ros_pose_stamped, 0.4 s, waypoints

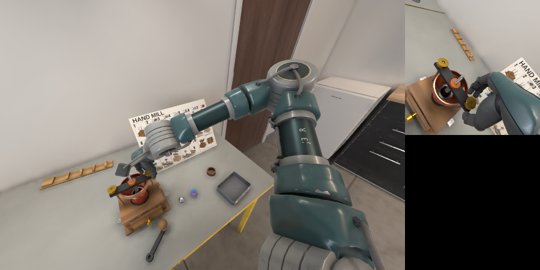R 483 -58 185, 1 0 -100, 92 40 1, 38, tips 15 21 124, 24 73 125, 6 74 125, -10 40 66, -22 39 59. Base. Camera 125 -52 586, 66 -44 -61, -56 -83 0
pose: {position: {x: 0.4825, y: -0.0581, z: 0.1851}, orientation: {x: 0.549, y: 0.836, z: 0.003, w: 0.004}}
gripper: {position: 0.0376}
thumb: {thumb_x: 0.0148, thumb_y: 0.0206, thumb_z: 0.1241}
index: {index_x: 0.0239, index_y: 0.0729, index_z: 0.1255}
middle: {middle_x: 0.0060, middle_y: 0.0736, middle_z: 0.1253}
ring: {ring_x: -0.0096, ring_y: 0.0404, ring_z: 0.0657}
little: {little_x: -0.0216, little_y: 0.0394, little_z: 0.0594}
base: {forward: 0.0000, left: 0.0000, turn_left: 0.000}

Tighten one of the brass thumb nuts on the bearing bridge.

pose: {position: {x: 0.4829, y: -0.0581, z: 0.1843}, orientation: {x: 0.550, y: 0.835, z: 0.004, w: 0.002}}
gripper: {position: 0.0250}
thumb: {thumb_x: 0.0148, thumb_y: 0.0286, thumb_z: 0.1241}
index: {index_x: 0.0239, index_y: 0.0638, index_z: 0.1255}
middle: {middle_x: 0.0060, middle_y: 0.0646, middle_z: 0.1253}
ring: {ring_x: -0.0095, ring_y: 0.0401, ring_z: 0.0652}
little: {little_x: -0.0214, little_y: 0.0392, little_z: 0.0589}
base: {forward: -0.0001, left: 0.0000, turn_left: 0.000}
